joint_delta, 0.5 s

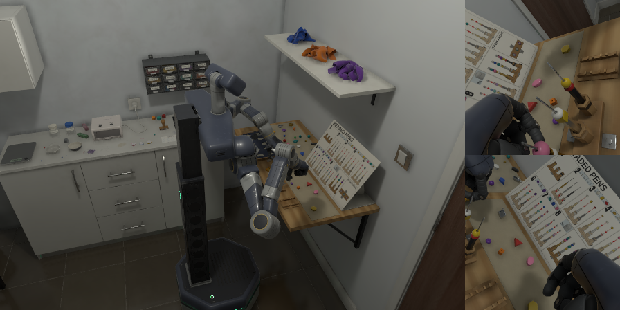R joints 87 74 -54 135 94 -91 15, 321 -231 1067, 0 0 -100, 87 50 0, 12, tips 18 28 106, 17 66 108, 6 43 74, -10 40 66, -21 39 60. L joints 42 78 -87 130 60 -71 38, 346 30 977, 0 0 -100, -64 77 0, 5, tips 17 -32 106, 18 -60 108, 7 -43 69, -10 -40 61, -21 -40 55. Torso joints 574. Base. Camera -297 -1358 2062, 23 79 -57, 96 -28 0

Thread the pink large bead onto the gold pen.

R500500500500500500500499i500499500m500500499r500500500l500500500 L499500499500499500500506t500505501i500496500m500500500r500500500l500500501
